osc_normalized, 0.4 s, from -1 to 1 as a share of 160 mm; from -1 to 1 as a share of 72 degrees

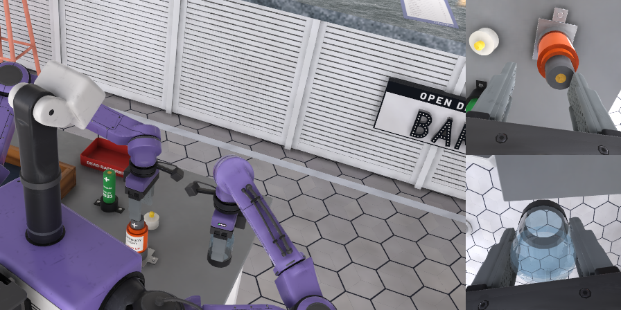R 394 -173 1040, 0 0 -100, 93 38 0, 56. L 424 96 976, 0 0 -100, -96 -26 0, 58. Base. Camera -431 -626 1955, 72 40 -57, 56 -82 13

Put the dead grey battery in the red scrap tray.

[0.000, 0.000, 0.000, 0.000, 0.000, 0.000, 0.03, -0.025, -0.010, -0.108, 0.000, 0.000, 0.000, -0.23, 0.000, 0.000, 0.000]
